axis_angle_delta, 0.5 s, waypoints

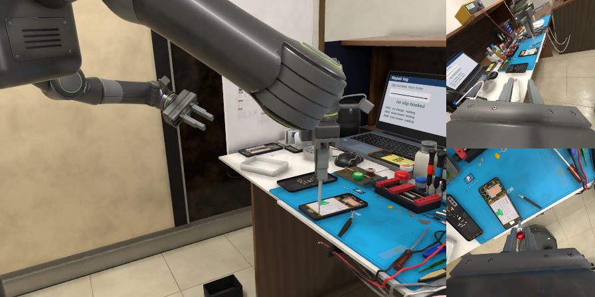R 360 -529 117, 0 -1 -100, -95 -32 0, 15. L 563 -173 170, -18 -91 -37, -77 37 -53, 30. Camera -392 -607 428, 88 35 -31, 35 -93 -7

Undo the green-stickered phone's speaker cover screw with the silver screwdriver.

right position: 0.3 -0.1 -0.2; rotation: 0.01 0.00 1.00 53.9; gripper: 0.0
left position: 0.0 0.0 0.0; rotation: -0.65 0.08 0.76 0.1
